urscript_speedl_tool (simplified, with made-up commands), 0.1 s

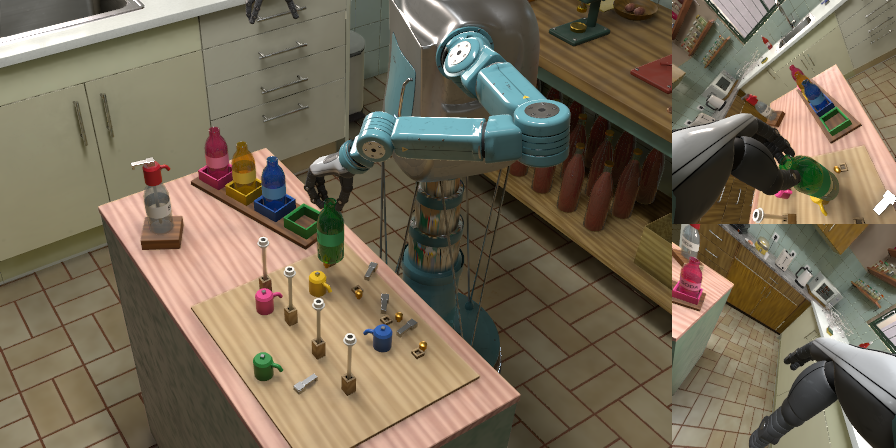R -165 973 2056, 0 100 0, -98 0 -20, 96, tips 15 -12 123, 21 106 124, 4 106 125. L -8 1001 1285, 0 100 -1, 87 -1 -49, 18, tips 15 -31 125, 24 -63 126, 6 -64 125. Base. Camera 2098, 0 63 77, 100 0 0

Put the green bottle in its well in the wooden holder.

right: speedl(in_tool([0.000, 0.000, 0.000, 0.00, 0.00, 0.00]), a=5)
right: rq_move(0)
right: set_thumb([0.000, 0.000, 0.000])
right: set_index([0.000, 0.000, 0.000])
right: set_middle([0.000, 0.000, 0.000])
left: speedl(in_tool([0.121, -0.165, -0.026, -0.02, -0.03, 0.77]), a=5)
left: rq_move(245)
left: set_thumb([0.000, 0.000, 0.000])
left: set_index([0.000, 0.000, 0.000])
left: set_middle([0.000, 0.000, 0.000])
set_base([0.000, 0.000, 0.00])
